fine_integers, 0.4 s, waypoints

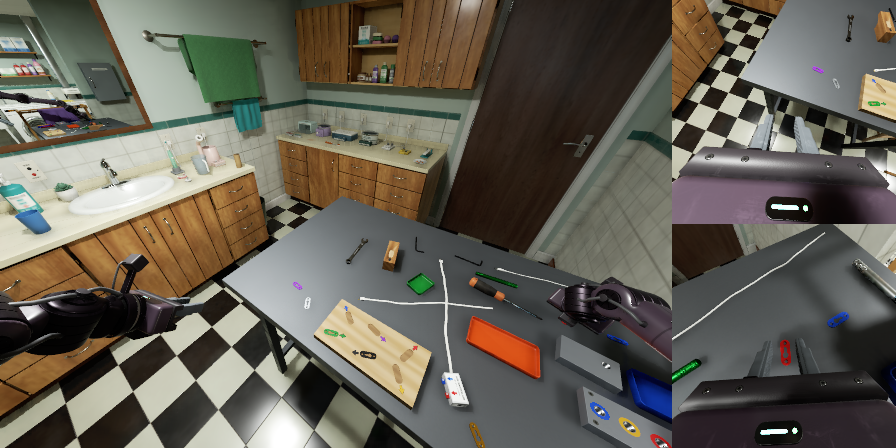R 573 -649 882, 38 -56 -73, -83 -56 0, 33. L 422 359 1031, 65 -17 -74, -26 -97 0, 30. Base. Camera 143 6 1475, 81 6 -58, 8 -100 0
57251,-64898,88165,23336,-12440,9155,3269,42205,35946,103058,28222,-3716,10877,2984,0,0,0

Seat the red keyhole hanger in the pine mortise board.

57278,-64977,86205,23399,-12272,9240,3269,42097,36014,103077,28214,-3714,10884,2983,-2,6,2
